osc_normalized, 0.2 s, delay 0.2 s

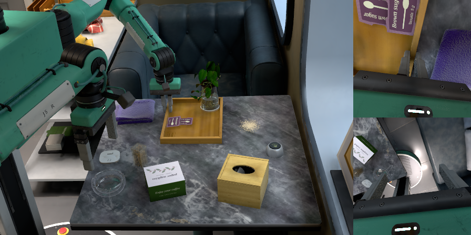R 448 -223 1091, 0 0 -100, 0 -100 0, 110. L 340 462 773, 0 1 -100, -98 -22 0, 10. Camera 908 -956 1683, -30 79 -53, 95 31 -8

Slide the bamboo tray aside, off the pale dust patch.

[0.000, 0.000, 0.000, 0.000, 0.000, 0.000, -1.00, -0.008, 0.000, 0.001, -0.002, 0.003, -0.009, 0.45]
